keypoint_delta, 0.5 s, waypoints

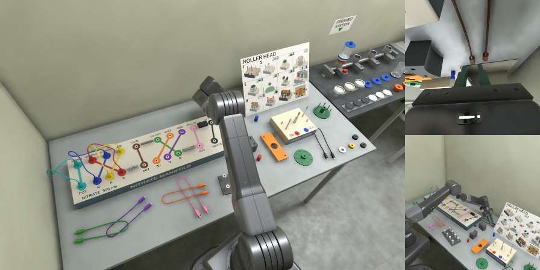R 203 958 910, 57 80 19, -32 0 95, 24. Base. Camera 1009, 4 80 60, 100 -5 0

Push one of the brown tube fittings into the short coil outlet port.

R486501495515486506515486506 B500500500
